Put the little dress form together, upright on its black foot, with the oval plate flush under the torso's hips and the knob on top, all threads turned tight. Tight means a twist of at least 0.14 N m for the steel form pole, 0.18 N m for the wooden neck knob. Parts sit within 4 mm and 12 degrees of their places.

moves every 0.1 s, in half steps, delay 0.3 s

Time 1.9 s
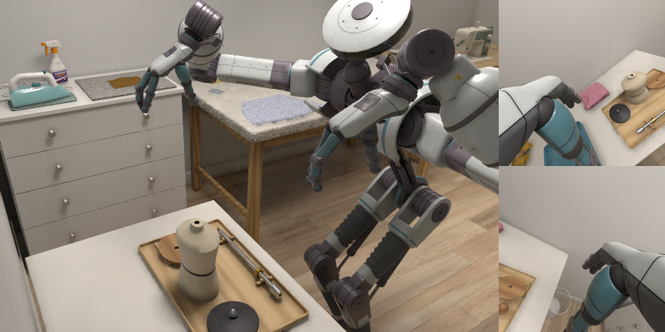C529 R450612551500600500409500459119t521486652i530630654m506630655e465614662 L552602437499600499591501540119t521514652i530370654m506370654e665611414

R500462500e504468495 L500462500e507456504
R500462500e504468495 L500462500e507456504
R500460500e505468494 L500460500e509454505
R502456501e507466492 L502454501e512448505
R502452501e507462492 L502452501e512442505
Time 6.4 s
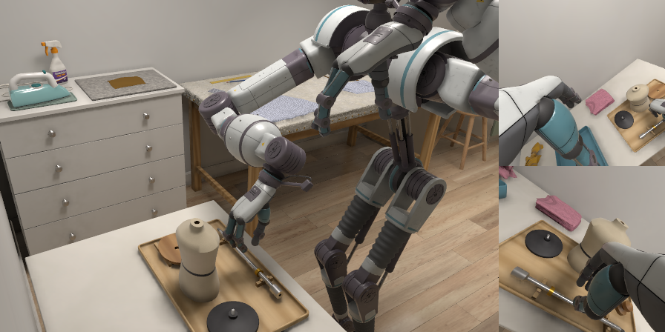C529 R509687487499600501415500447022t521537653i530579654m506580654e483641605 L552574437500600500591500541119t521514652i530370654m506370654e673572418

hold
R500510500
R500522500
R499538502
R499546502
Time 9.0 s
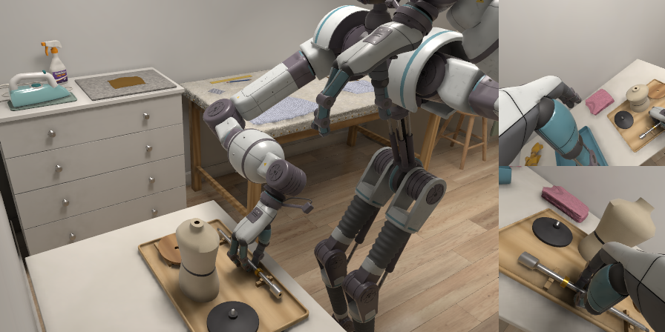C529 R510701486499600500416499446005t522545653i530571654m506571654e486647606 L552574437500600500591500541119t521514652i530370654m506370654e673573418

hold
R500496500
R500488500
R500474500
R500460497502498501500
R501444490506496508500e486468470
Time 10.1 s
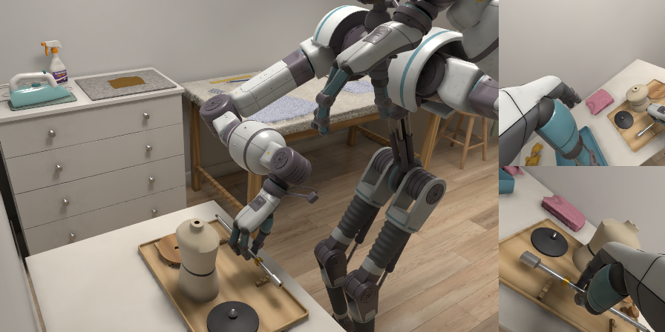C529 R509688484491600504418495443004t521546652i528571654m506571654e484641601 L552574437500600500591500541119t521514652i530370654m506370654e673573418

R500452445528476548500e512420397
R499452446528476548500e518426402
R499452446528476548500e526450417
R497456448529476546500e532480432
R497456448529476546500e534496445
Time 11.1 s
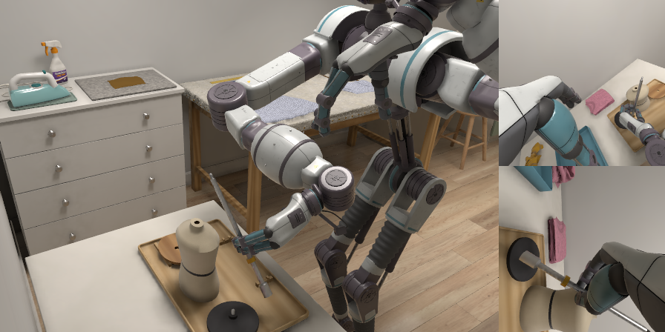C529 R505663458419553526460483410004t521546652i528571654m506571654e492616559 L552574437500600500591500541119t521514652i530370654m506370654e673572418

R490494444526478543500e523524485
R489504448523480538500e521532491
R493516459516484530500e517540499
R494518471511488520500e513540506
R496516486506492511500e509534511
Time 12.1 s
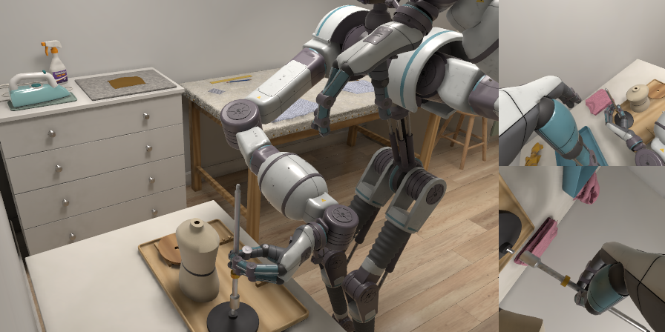C529 R501658438400499509491500400004t521546652i528571654m506571654e502628553 L552574437500600500591500541119t521514652i530370654m506370654e673573418

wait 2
R497506503e500512506
R496512505e504524511
R496518507e505532515
R496514505e505528515
R498516506e507530514
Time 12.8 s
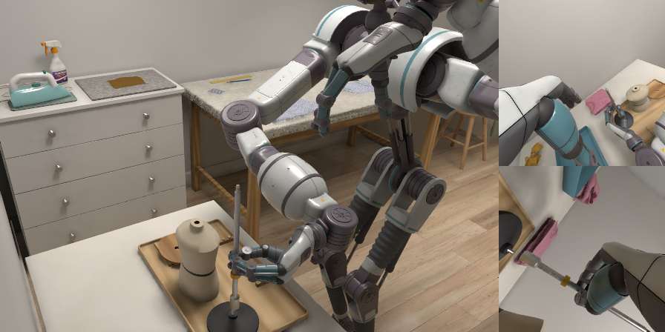C529 R501659438400500509491500400004t521546652i528571654m506571654e502629554 L552574437500600500591500541119t521514652i530370654m506370654e673573418

R497512503t503531486i501478490e509526511
R500508500e508518507
hold
hold
R502500501
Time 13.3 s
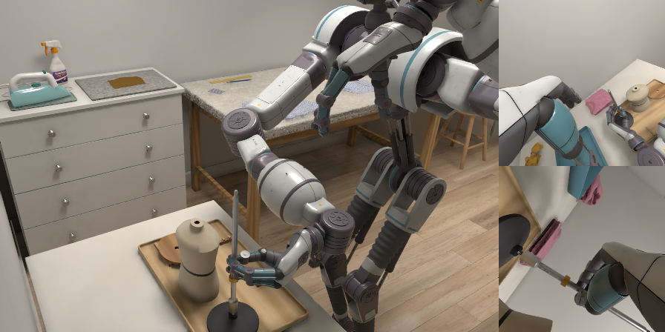C529 R500663440400500509491500400004t521546652i528571654m506571654e504637557 L552574437500600500591500541119t521514652i530370654m506370654e673573418

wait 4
Li502500500m501500500
Li503500500m502500500
Li503500500m503500500
hold
hold
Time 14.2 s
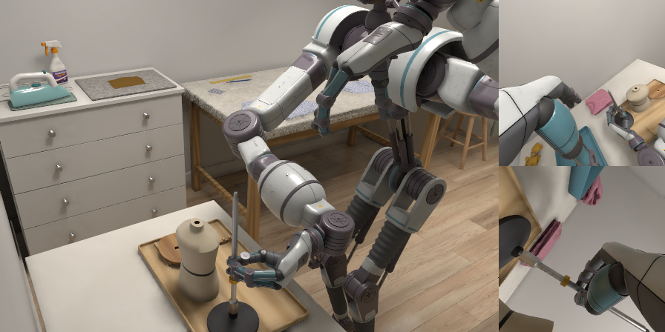C529 R500663440400500509491500400004t522546652i530570654m506571654e504638557 L552574437500600500591500541119t521514652i530371654m506370654e673573418

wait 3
L500500500
Rt503530487 L498504496
L497508492
L493514486502498501500
L490518484
L489522482502498501500
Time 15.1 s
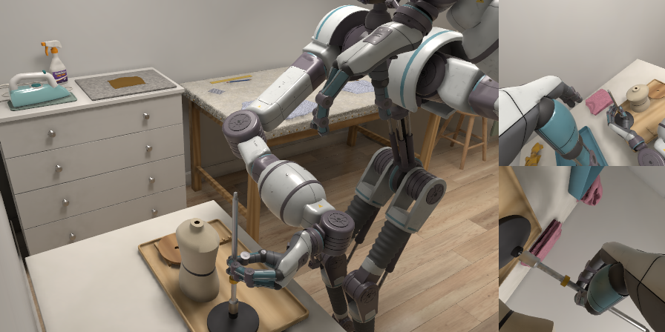C529 R500663440400500509491500400004t522546652i530570654m506571654e504638557 L552574437500600500591500541119t521514652i533371654m509370654e673573418

Re500500500 L487524481502498501500e487528494
L483526480e481536492
L477528480500498500500e479534490
L470534482e472534489
L469532484e471528491
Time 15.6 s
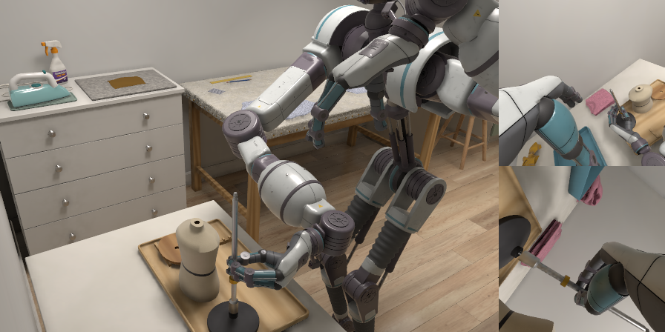C529 R500663440400500509491500400004t522546652i530570654m506571654e504638557 L550579433499600501591500542119t521514652i533371654m509370654e672578417

L468530488500500500500e471530491
L470526492e472524492
L470526495500502500500e471518494
L471522496498502499500e474514493
L474516499e475508495
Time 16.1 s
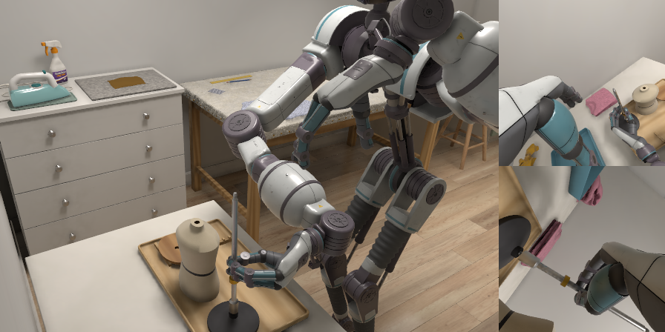C529 R500663439400500509491500400004t522546652i530570654m506571654e504638557 L542586429499600502590500543119t521514652i533371654m509370654e665586415

L477516502497502500500e480508496
L483510501497502500500e483510496
L489506501e487506497
L494502500e493498499
Le500498500
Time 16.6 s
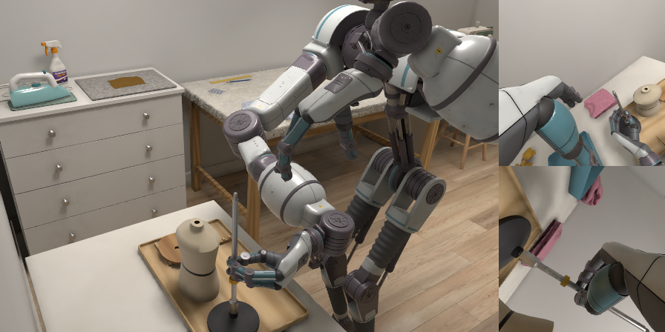C529 R500663440400500509491500400004t522546652i530570654m506571654e504638557 L535591429500600501591499541119t521514652i533371654m509370654e658590413

L500500500
hold
hold
Re503508503 L497500500500494500500t500499500i500504501m500501500
R500502500e508518507 L495504503500488500500t500496501i500508501m500505500
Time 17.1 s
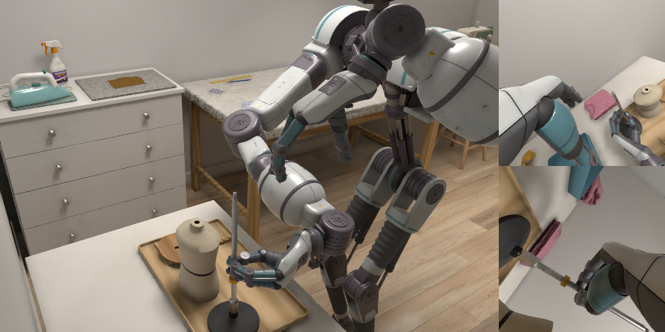C529 R500663440400500509491500400004t522546652i530570654m506571654e504638557 L534592429500600500591500541119t521514652i533371654m509370654e656591413

R500504500e511524509 L488508505500478500500t500492501i501510501m500508500
R499504502t502523491i500484493m500492496e511522509 L482512506498470499500t500490501i501510500m500510500
Rt501508498i500494498m500497499e509522511 L475514508498460499500t500489501i500510500m500511500
Rt500499500i499500500m501500500e509522508 L471516509498454499500t500489500i500510500m500511500
R499502502i499500500m501500500 L468516509498450499500t500489500i500511500m500511500e420514492
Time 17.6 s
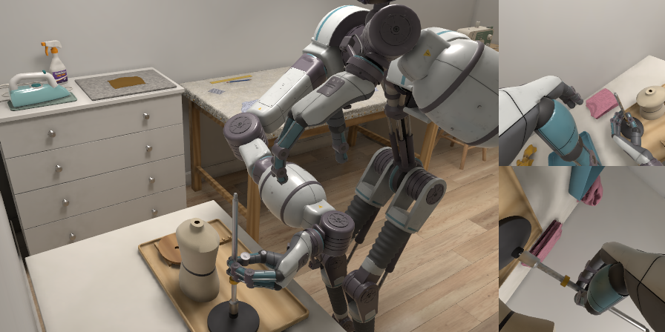C529 R500663439400500509491500400004t522546652i530570654m506571654e505641558 L533593429500600500588500548113t522510653i533379655m509374654e653593412

Rt500499500 L470516511498450499500t500489500i500511500m500511500e429492494
Ri500500499m500500499 L471512509498450499500t500489500i500511500m500511500e437478493
Rt500497500i500502499m499502499 L474514509498454499500t500489500i500510500m500511500e443468496
R504502501t500493500i500507499m499507499 L476514506498460499500t500490500i500511500m500511500e460450495
R510500501t500489501i501511500m499511500e507512501 L481510507500466500500t500491500i500511500m500512500e477436496
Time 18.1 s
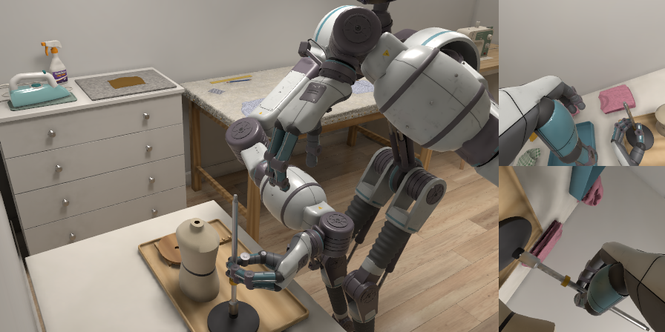C529 R500664439400500509491500400008t521545653i529573655m507573655e507645560 L526596431500600500563500578079t522493653i534395655m509391654e636597410

R516502500t500490500i501511500m500510500e513518500 L486510504500470500500t500491500i500511500m500512500e484432497
R520498499i500505501m500505501e518520500 L486506504500472500500t500491500i500511500m500512500e484430500
R530500496t500497500e528530501 L483508504500472500500t500490500i500506500m500511500e480428501
R538502496e538542501 L482510506500470500500t500490500i500506500m500505500e478428505
R539500497m500499500e541544501 L480510504500468500500t500494500i500502500e474428506
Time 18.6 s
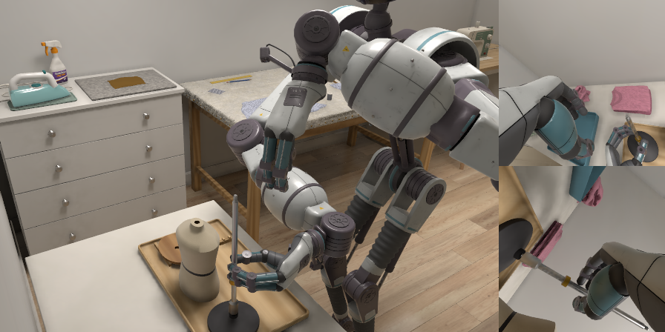C529 R501664440400500509491500400028t521535653i530583654m506584654e508647560 L520599433500600500533500594047t522478653i534412655m509409655e626585409

R534500497e535536499 L479512506500466500500t500493498i499506498m500504498e464424511
R528500498e528526498 L476512506500460500500t500499500i500501500m500502500e456420515
R520500499e520516499 L474514509500456500500t500498500e446418520
Re508506499 L471514509500452500500t500492498i500503499m500502499e439420524
L469514508501450498500t500501500i500499500m501500500e436424529
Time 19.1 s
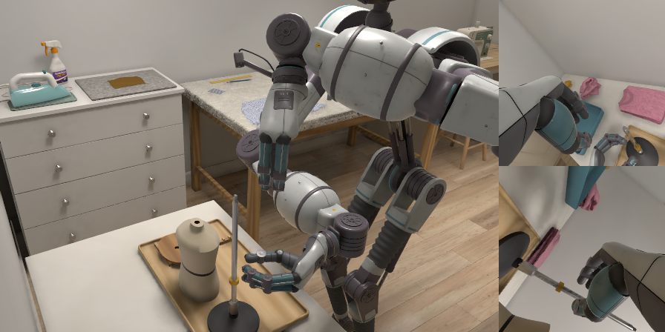C529 R510664439400500509491500400032t521532653i530584655m506584655e517655560 L515602434500600500506500600025t522466653i533421655m509419654e620567411

L469514508500450500500t500501500e433432532
L469512508498450499500t500503501i500497501m500499501e433444532
L471514509498450499500e432454534
L469514508501450498500e435454536
L469514508500452500500e438446542
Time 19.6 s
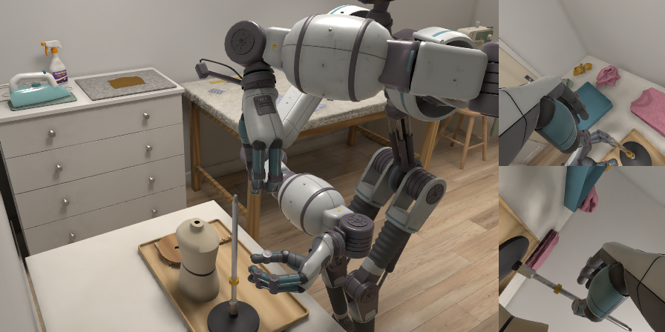C529 R512664438400500509491500400032t521532653i530584655m506584654e519657560 L508605436500600501466499594021t522463653i533422654m509421654e605547417

L472510508500456500500e442448543
L475510508500460500500e450468534
L482510506500470500500
L487506502500480500500
L494504500500490500500
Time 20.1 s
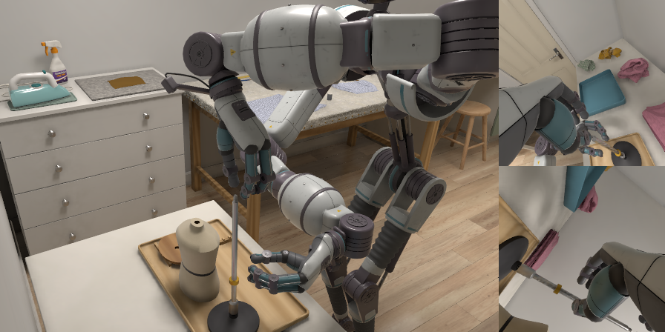C529 R512664438400499509491500400032t521532653i530584655m506584654e519657560 L501609438500600500430500571022t522463653i533420655m509421654e589535426

hold
hold
L502498501500500500500
hold
L499502502
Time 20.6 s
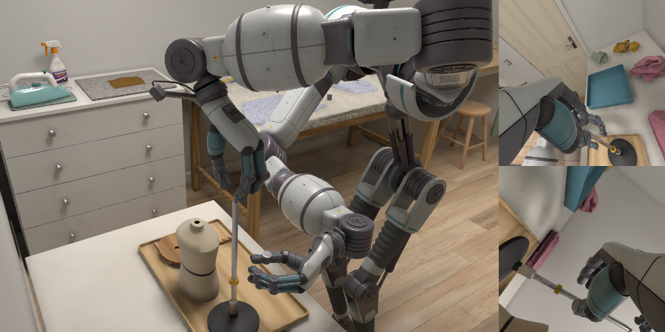C529 R512664438400500509491500400032t521532653i530584655m506584654e519657560 L498610439500600500419500559022t522463653i533420655m509421654e584534429

L498508506500502500500
L496518507498502499500
L498536506
L497548503
L499548502
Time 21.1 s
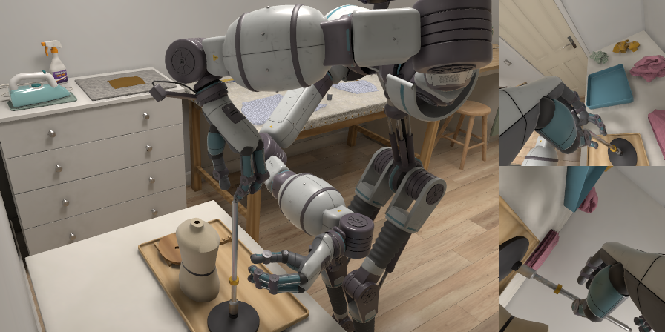C529 R512664438400500509491500400032t521532653i530584655m506584654e519657560 L498611440500600500419500559022t522463653i533420655m509421654e583534429

L500534500
hold
L502504501
Li500501500
L500500500t500497500i500505500m500504500
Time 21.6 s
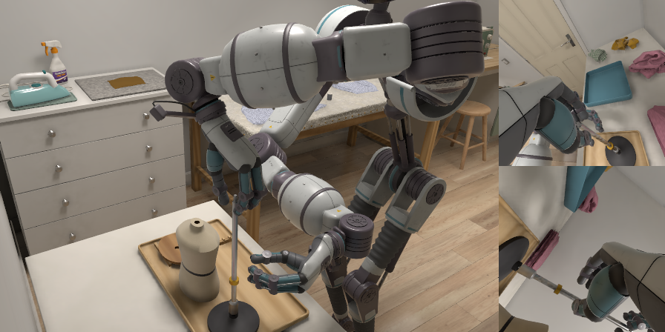C529 R512664438400500509491500400032t521532653i530584655m506584654e519657560 L498621440501600499419501559022t522463653i533420655m509421654e581538428

Lt500496500i500506500m500505500
Li500506500m500505500
Lt500496500i500506500m500505500
Li500506500m500505500
Lt499497500i500506500m500505500
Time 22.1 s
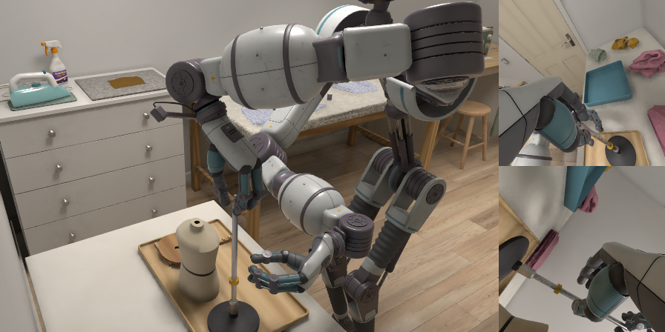C529 R512664438400500509491500400032t521532653i530584655m506584654e519657560 L498621440501600500419501559015t522460653i533425655m509424654e581539428

Lt499497501i500506500m500500499
Lt500496500m500499499
Lt500495500
Lt500494499
Lt500499499i500502499
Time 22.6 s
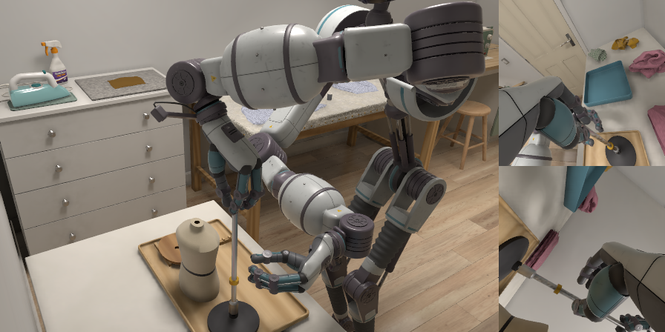C529 R512664438400500509491500400032t521532653i530584655m506584654e519657560 L498621440501600500419501559005t521456653i534434655m509428655e581539428

Lt500497499i500504499m500502500
Lt501494497i499505498m500504498
Lt501492498
Lt501492498i499503499m500504498
L500500500500516500500t501492498e507490501
L502500501500558500500
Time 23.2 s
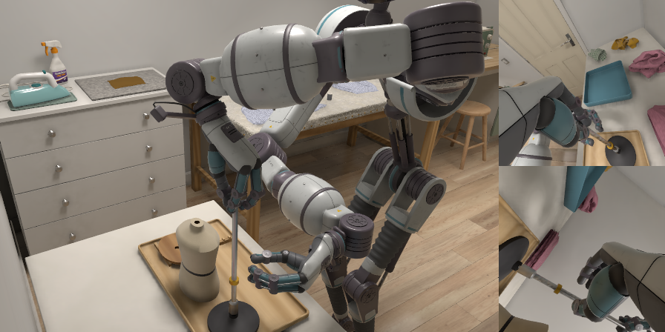C529 R512664438400500509491500400032t521532653i530584655m506584654e519657560 L498621440501600500419501559000t521453653i533439654m509428654e581539428

L502500501499600502500m499504499e559488480
L503500503499622502500t500492498i499503499m499505499e588494468
R501500498502500501500 L503500503500626503500t500491497m500505498e606504462
L504502501500626503500t499491497e626520455
L503502500500626503500t498491497i499503499m500505498e638538453
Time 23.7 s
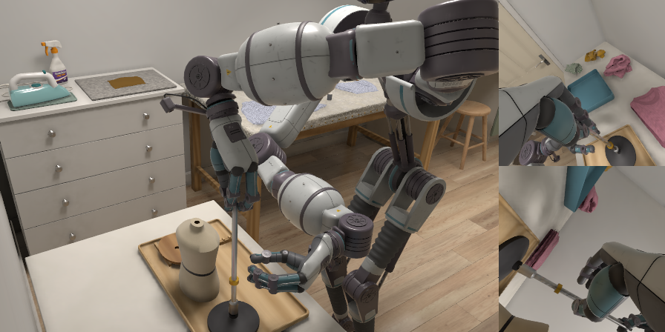C529 R512664439400500509491500400032t521532653i530584655m506584654e519657560 L498621441501600499454501589000t522452653i533439654m509428654e586537427

L503502500502620504500
L504502498502612504500e631560465
L503502497502602504500
L500502497502594504500e591552483
R500502500 L501502496502588504500
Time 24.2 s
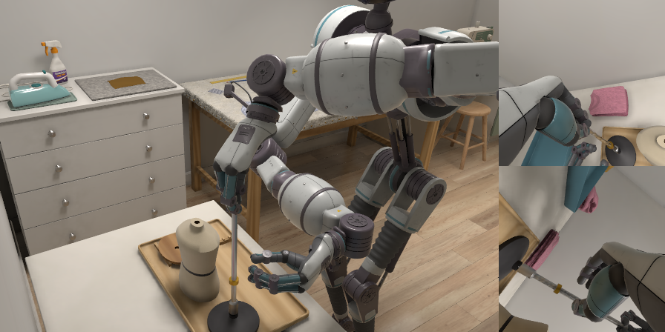C529 R512664438400499509491500400032t521532653i530584655m506584654e519657560 L499621442501600499556500583000t523451653i533440654m508429654e615543417

L501502496503582505500
L501502496505576504500e536550492
L500500494503572503500e521550491
L500500494502570501500t497491497
L498502496502570501500
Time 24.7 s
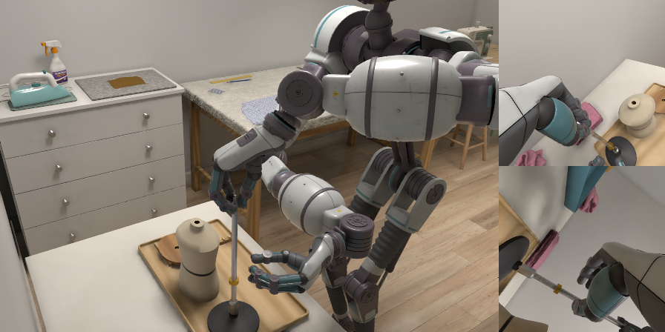C529 R513664438400499509491500400032t521532653i530584655m506584654e519657560 L500621442500600499598501520000t523451653i532441654m508430654e636555413

L498500496502572501500
L498500496503572500500
L497500495503576500500
L497500495501580498500
L497500497501586498500e423504500
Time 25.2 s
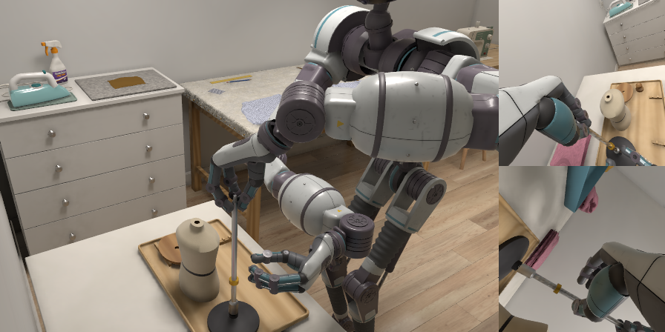C529 R513664438400499509491500400032t521532653i530584655m506584654e519657560 L500621441499600499591501459000t522451653i533440654m508429654e637563411

L497500497501596498500
L497500497501608498500e387492511
L496500499500616497500
L494500500498622499500t501490497i499504499e364490526
L496502502500624497500e368480534
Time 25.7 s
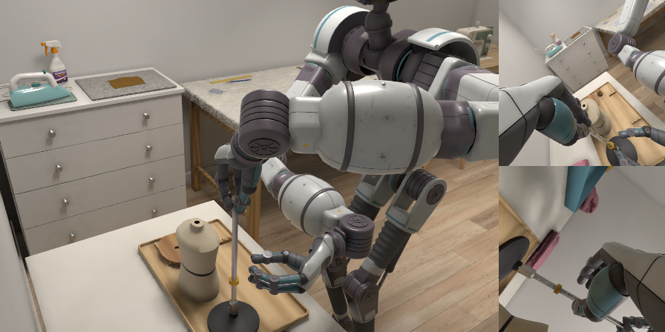C529 R513664438400499509491500400032t521532653i530584655m506584654e519658560 L500621440499600500538501408000t521451653i533440654m508429654e622565411

L496500502498624496500
L497500503497620497500e399480537
L497502503497618497500e416476536
L499500502497592497500t500493498i501500500m500504499e443456533
L500500503495550496500t500500499i501494501m500500499
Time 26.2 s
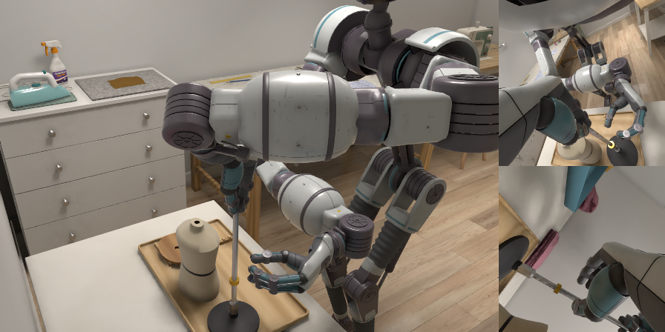C529 R512664438400499509491500400032t521532653i530584655m506584654e519657560 L499621439499600501439500421000t522450653i532441654m508429654e592562417

Lt499508500i502487501m501495500
Lt499511501i502482502m501494501
Lt498511501i501485501m501494501
Lt499506501i499490500
Lt500502500i499498499m500499500
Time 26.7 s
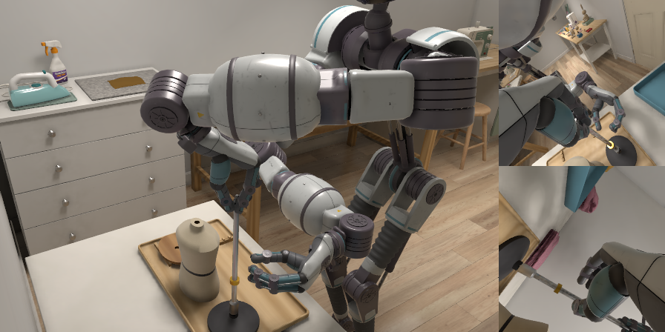C529 R512664439400499509491500400032t521532653i530584655m506584654e519657560 L498621440500600500407500462002t522453652i534435654m509427654e581556423

hold
Lt500499500i500502500m500501500
Li500501500
L501500498502474501500
L501500498502428501500e533508483
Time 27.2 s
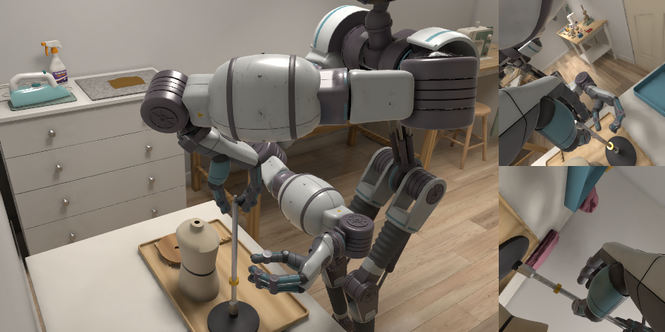C529 R512664438400499509491500400032t521532653i530584655m506584654e519657560 L498621440501600500408501462018t521461653i534422655m509423655e581556423

L503500497503390500500
L504500498503374500500e587506466
L505500497503372500500
L506498500502372501500e625504465
L504496501503374503500
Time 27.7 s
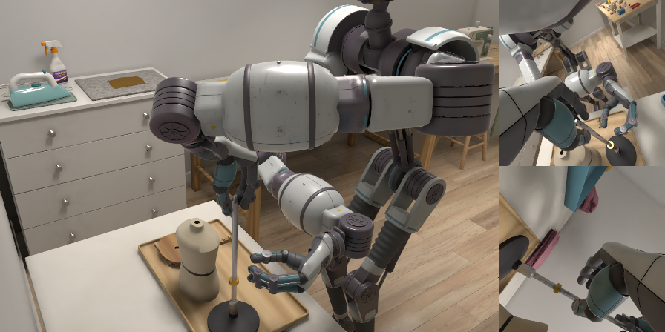C529 R512664438400499509491500400032t521532653i530584655m506584654e519657560 L498621440501600500439500421017t521461654i534423655m509423655e586558420

L503498503503378503500e631506476
L502500501503388503500
L500498503503400503500e603500494
L499500504503410503500
L499498504502418504500
